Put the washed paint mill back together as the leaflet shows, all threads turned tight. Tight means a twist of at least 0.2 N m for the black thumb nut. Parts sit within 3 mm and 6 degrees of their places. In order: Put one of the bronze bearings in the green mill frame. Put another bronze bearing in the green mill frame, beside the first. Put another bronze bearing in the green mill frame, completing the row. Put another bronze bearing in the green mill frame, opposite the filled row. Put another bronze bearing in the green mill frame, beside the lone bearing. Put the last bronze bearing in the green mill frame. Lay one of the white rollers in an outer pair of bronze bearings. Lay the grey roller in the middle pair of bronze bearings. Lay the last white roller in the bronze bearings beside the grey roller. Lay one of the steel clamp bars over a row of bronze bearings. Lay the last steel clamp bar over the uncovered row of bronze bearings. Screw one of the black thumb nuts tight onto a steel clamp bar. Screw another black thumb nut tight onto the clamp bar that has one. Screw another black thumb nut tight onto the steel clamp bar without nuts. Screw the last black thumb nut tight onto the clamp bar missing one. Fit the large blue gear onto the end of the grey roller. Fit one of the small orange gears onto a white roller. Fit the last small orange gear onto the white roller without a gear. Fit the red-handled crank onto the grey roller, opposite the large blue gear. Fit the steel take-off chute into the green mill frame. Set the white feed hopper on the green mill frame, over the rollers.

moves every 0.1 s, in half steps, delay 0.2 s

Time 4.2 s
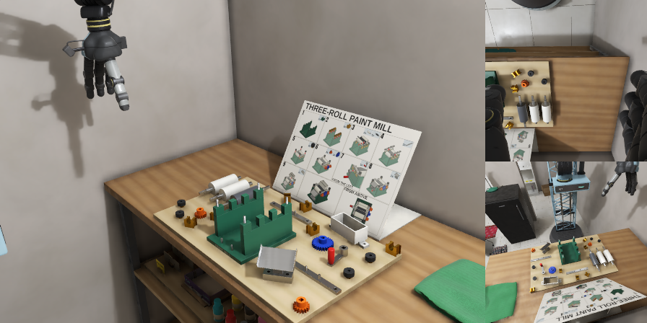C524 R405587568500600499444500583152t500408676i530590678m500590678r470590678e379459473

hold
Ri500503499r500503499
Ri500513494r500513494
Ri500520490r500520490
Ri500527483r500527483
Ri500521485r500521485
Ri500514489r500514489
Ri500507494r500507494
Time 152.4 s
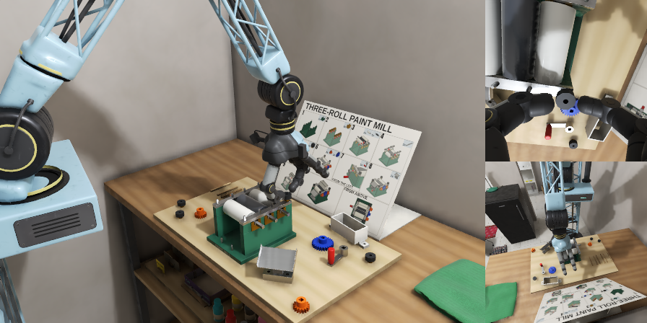C524 R520645521503600503554496584026t500474658i530622659m500524660r470625657e465479484

R501502498502398501500
R502500501502398501500
R500500500502398501500
R501500498500398500500
R500502500500398500500
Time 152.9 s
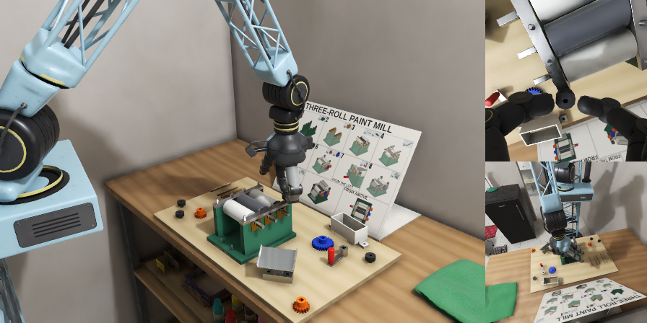C524 R520645521498600505470495595026t500474658i530622659m500524660r470625657e471483470

R499502502500398500500
R500500500502398501500
R502500501502400501500
R502502501500402500500
R499500502500416500500e520528468
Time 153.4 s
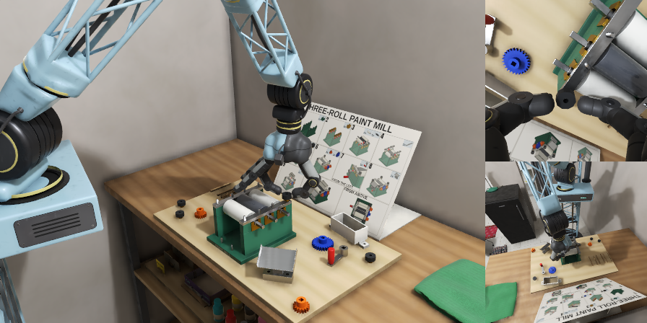C524 R520645521494600501402494518026t500474658i530622659m500524660r470625657e479491455

R499500502500438500500e519526467
R500500500500466500500
hold
hold
hold
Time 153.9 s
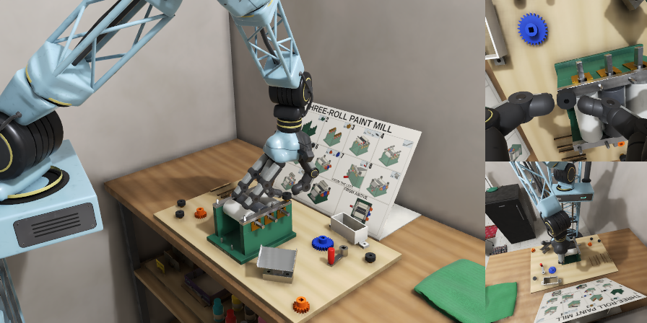C524 R520645521494600498408494461026t500474658i530622659m500524660r470625657e483496449

Rt500502502i500502499m500498501r500501499
hold
Rt500502502
Rt500502502i500502498m500498501
Rt500502502i500503497
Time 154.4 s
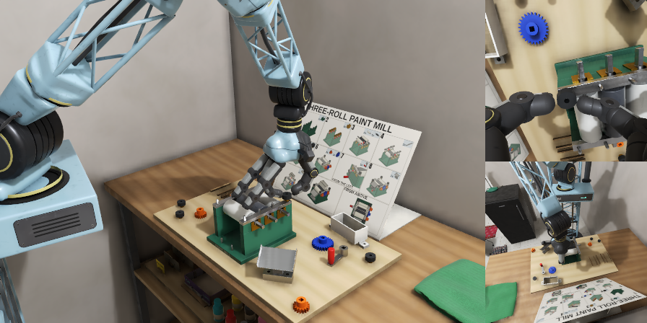C524 R520645521494600498408494461023t500475660i530623658m500522661r470626656e483496449

Rt500502502m500498501
Rt500503501
Rt500503501i500500501
Rt500503501m500498501
Rt500503501
Rt500504500i500501499
Rt500505499m500498501
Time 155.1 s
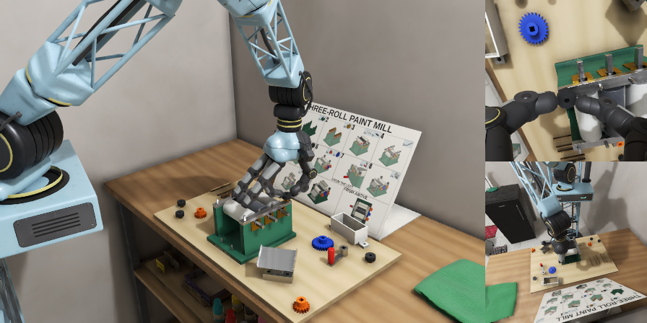C524 R520645521494600498408494461019t500479664i530625656m500521663r470626656e483496449

R498504499500502500500
R498504499500514500500
R498504499500534500500
R498504499500562500500
R498504499500586500500
R498504499500598500500
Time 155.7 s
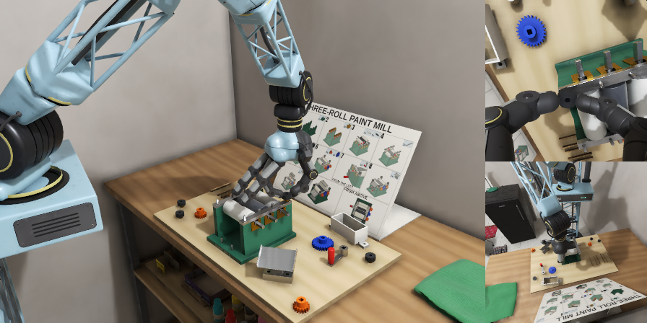C524 R520645521494600499404494473019t500480664i530626655m500522664r470626656e482495450

R498502499500602500500
R496504499500604500500
R497504500500604500500
R497502500500604500500
R497504500500604500500t500501499
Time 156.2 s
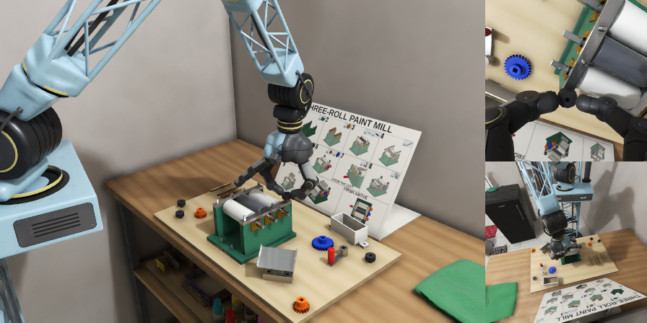C524 R520645521496600504425494566018t500479664i530627655m500522664r470626656e475486462

R496504502500604500500t500500499
R498502503500604500500
R498502503499602502500
R499502502499602502500t500503499
R499502502498604499500t500505498
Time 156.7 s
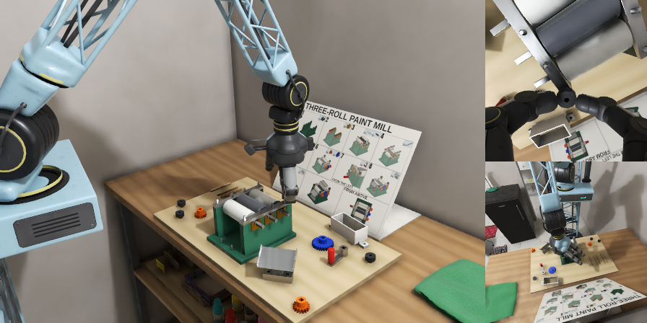C524 R520645520500600506503495600019t500478663i530627655m500521664r470626656e469481474

R498502503498604499500
R499502504500604500500
R500502503500604500500
R500502503498602499500
R499502504498602499500
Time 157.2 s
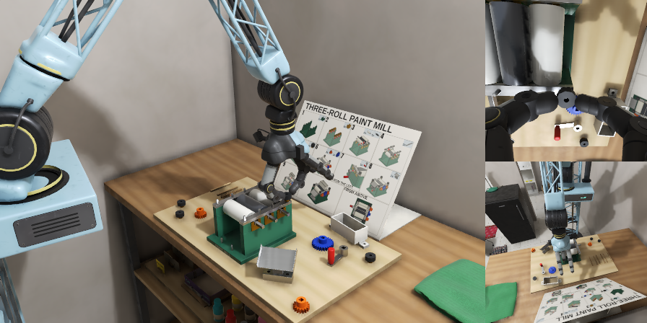C524 R520645520503600503584496553019t500478663i530627655m500521664r470626656e462478490

R502502504500604500500
R502502504500604500500
R502502504497606500500
R503502502497608500500
R503502502500608500500e482518556
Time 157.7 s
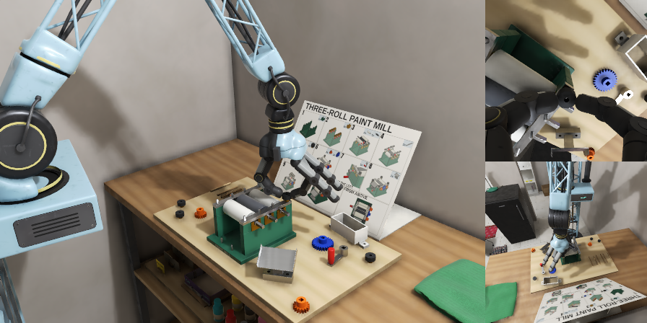C524 R520645520504600499592496460019t500478663i530627655m500521664r470626656e455479506

R502502501500608500500
R503502500498608499500
R504504501497608500500
R503502500500606500500
R503502500500604500500
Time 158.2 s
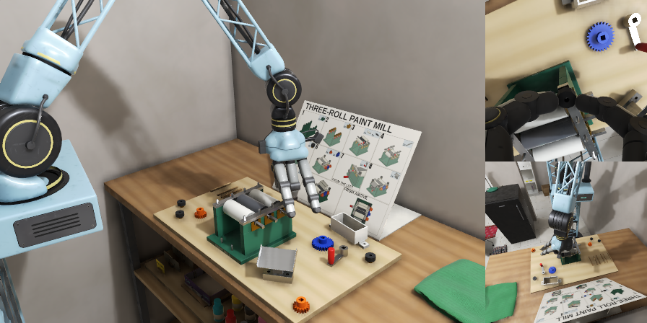C524 R520645521500600495504495400019t500479663i530627655m500521665r470626656e449485525

R501502498500604500500
R501504498499604502500
R501504498499604502500
R500502497500604500500
R500502497500598500500
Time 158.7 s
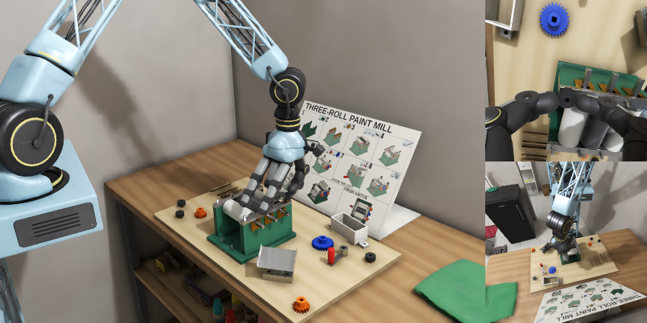C524 R520645521495600497419494442019t500479663i530627655m500522665r470626656e445492537

R500502497500578500500
R498504499500556500500
R498502499500528500500
R498502499500508500500
hold
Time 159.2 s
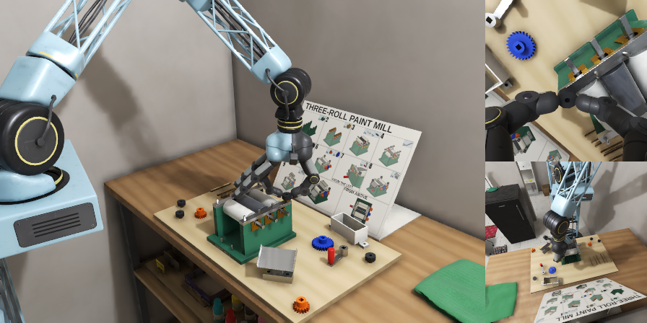C524 R521645521495600501400495508019t500479663i530627655m500522665r470626656e443496543

hold
Rt500502499m500498500
Rt500501500m500499500
Rt500499500m500501500
R497502500500498500500
R497502500500486500500t500499500m500502500
R500502500500466500500t500499500
R500502500500438500500t500496500m500504500
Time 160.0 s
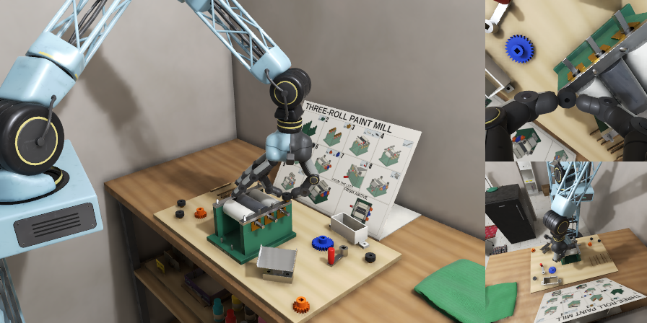C524 R520645521495600501401495511021t500478663i530627655m500522665r470626656e443496544

R499502502500412500500t500493498i500499501m500504498
R499500502500402500500t500495496m500501497r500499501
R500498500500400500500t500499496m500499497
R500498500500400500500i500499501m500498497
R499498502500398500500
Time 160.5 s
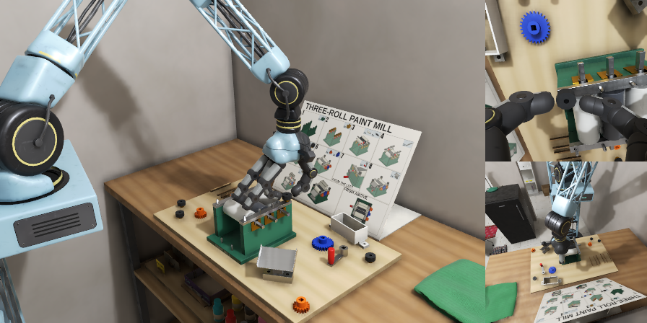C524 R520645521496600497419495441030t500472660i530626656m500526662r470626656e446490535

R500500500500396500500t500501499m500499499
R500500500500396500500
R498500499500398500500
R498498499500398500500
R498498499500396500500
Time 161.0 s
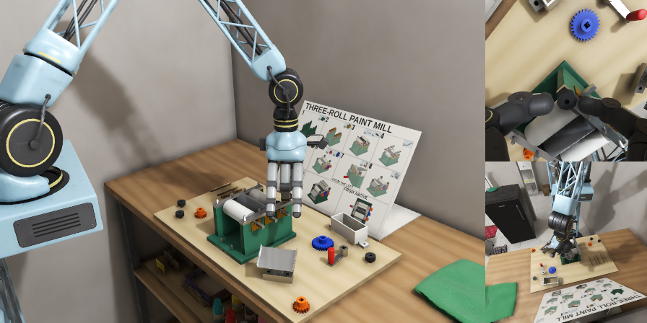C524 R520645521499600495495495400027t500474658i530625656m500524660r470625657e449485525

R500500500502396501500
R500500500502398501500
R498500499500398500500
R498498499500396500500
R498498499502396501500
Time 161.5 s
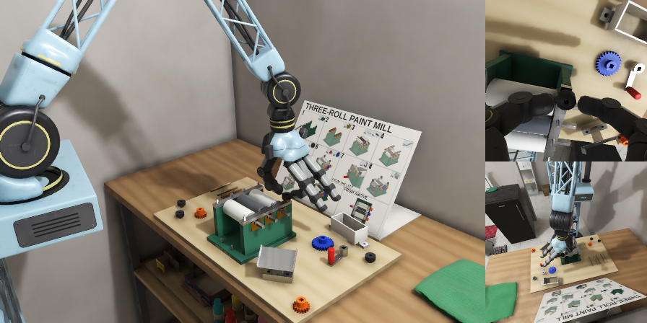C524 R520645521504600497586495449027t500474658i530625656m500524660r470625657e455480508

R501500498502398501500
R501500498502398501500
R500500500502396501500
R501500498502396501500
R502500497502398501500
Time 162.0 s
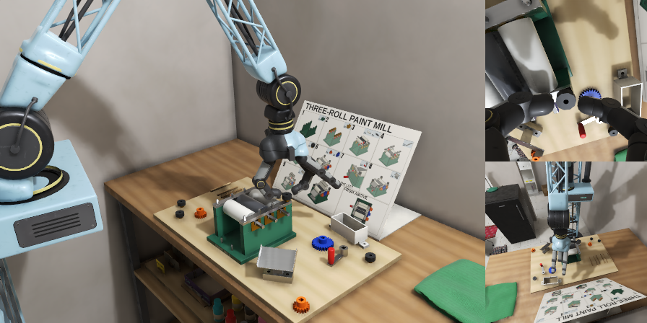C524 R520645521504600501589496545027t500474658i530625656m500524660r470625657e462478491

R501500498502398501500
R500500500502396501500
R500500500500396500500
R501500498500398500500
R500500500502398501500
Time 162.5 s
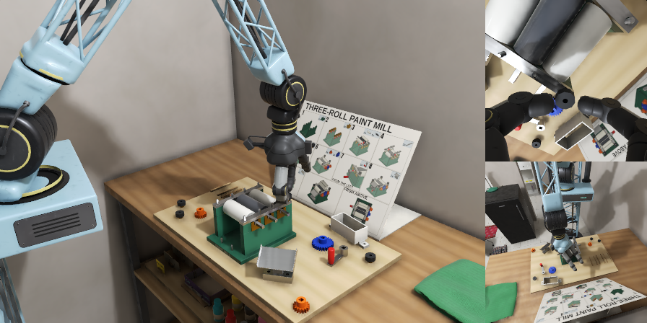C524 R520645521500600505520496598027t500474658i530625656m500524660r470625657e468481477

R501502498502398501500
R503500500502400501500
R499500502500400500500
R499500502500400500500
R500502500500402500500e526532452
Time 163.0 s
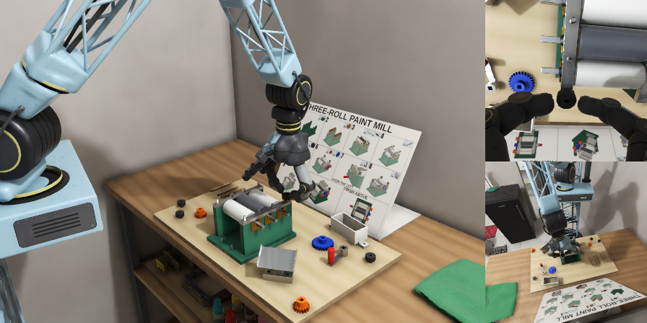C524 R520645521495600503423494564027t500474658i530625656m500524660r470625657e476488460

R500502500500402500500
R502500501502402501500
R500500503500412500500
R500502500500430500500
R497500500500454500500
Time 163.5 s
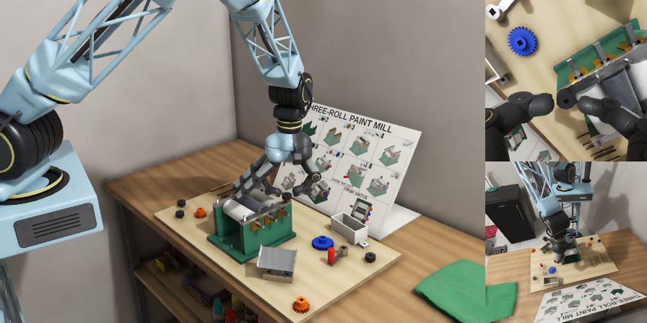C524 R520645521494600499403494475027t500474658i530625656m500524660r470625657e483496449

R500500500500480500500
hold
R500500500
hold
Rt500502502i500501499m500498501r500501499
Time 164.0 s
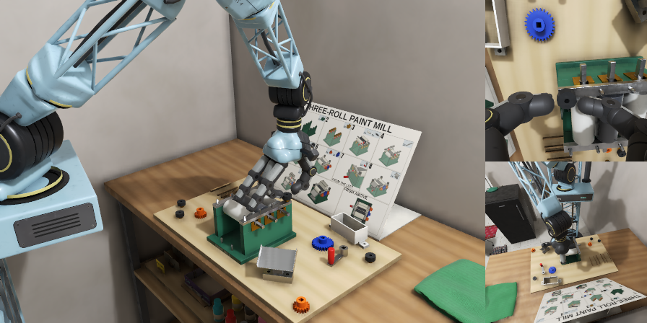C524 R520645521495600497414494449027t500474658i530625656m500524660r470625657e484498448

hold
Rt500502502
Rt500502502m500498501
Rt500502502
Rt500502502m500498501
Rt500503501
Rt500503501m500498501
Rt500503501
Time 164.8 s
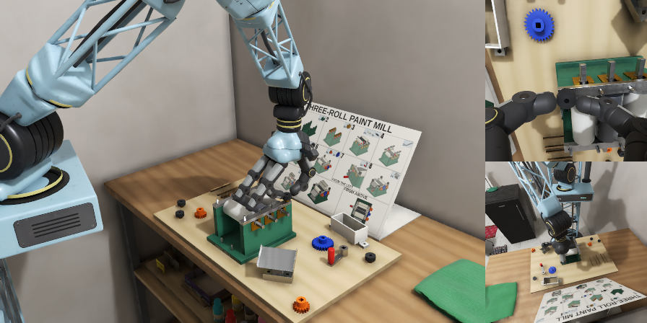C524 R520645521495600497414494449021t500477662i530626656m500521662r470626656e484497447

Rt500503501
Rt500504501m500498501
Rt500504500
Rt500505499
R498504499500508500500m500498501
R498504499500524500500
R498504499500548500500
R498504499500576500500
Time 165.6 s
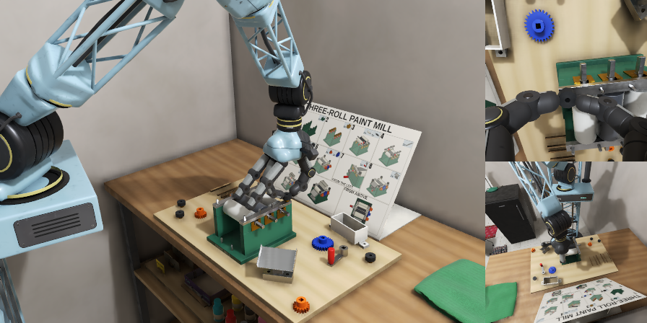C524 R520644521495600498410494456018t500480664i530626656m500522665r470626656e483497448

R498504499500594500500
R498504499500602500500t500499499
R498504499500604500500
R497504500500604500500t500498499
R497502500500604500500
